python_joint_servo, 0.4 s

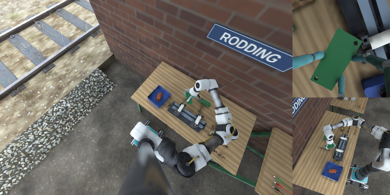R joints 77 31 -78 80 -103 93 101, 581 -90 154, 0 0 -100, -59 81 0, 59, tips 0 -47 201, 26 15 200, -26 15 200. Torso joints 470. Base. Camera 25 27 1119, 28 22 -93, 61 -79 -1
arm.servo_j([1.337, 0.539, -1.354, 1.394, -1.793, 1.619, 1.762])
arm.gripper.move(0.059)
arm.move_thumb(0.000, -0.047, 0.201)
arm.move_index(0.026, 0.015, 0.200)
arm.move_middle(-0.026, 0.015, 0.200)
torso.move(0.470)
base.move(0.000, 0.000, 0.000)

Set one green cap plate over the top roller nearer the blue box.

arm.servo_j([1.302, 0.618, -1.330, 1.654, -1.790, 1.667, 2.278])
arm.gripper.move(0.044)
arm.move_thumb(0.000, -0.007, 0.193)
arm.move_index(0.012, -0.014, 0.191)
arm.move_middle(-0.012, -0.014, 0.191)
